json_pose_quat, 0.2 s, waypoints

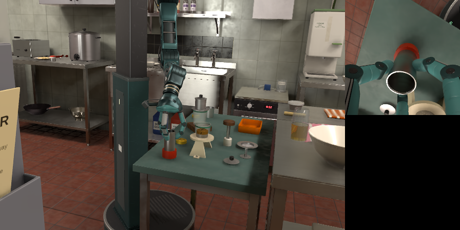R -143 -479 889, -3 -13 -99, 76 64 -11, 35, tips 0 -24 151, 23 13 152, -23 13 152. Base. Camera -676 -1467 1278, 46 85 -26, 88 -47 3
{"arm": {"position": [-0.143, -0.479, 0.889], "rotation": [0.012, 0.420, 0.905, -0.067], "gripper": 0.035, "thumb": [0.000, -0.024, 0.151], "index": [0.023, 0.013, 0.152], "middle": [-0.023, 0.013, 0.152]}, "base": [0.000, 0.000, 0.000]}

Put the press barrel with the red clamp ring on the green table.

{"arm": {"position": [-0.143, -0.478, 0.867], "rotation": [0.011, 0.420, 0.905, -0.067], "gripper": 0.021, "thumb": [0.000, 0.007, 0.132], "index": [-0.017, -0.008, 0.122], "middle": [0.018, -0.011, 0.121]}, "base": [0.000, 0.000, 0.001]}
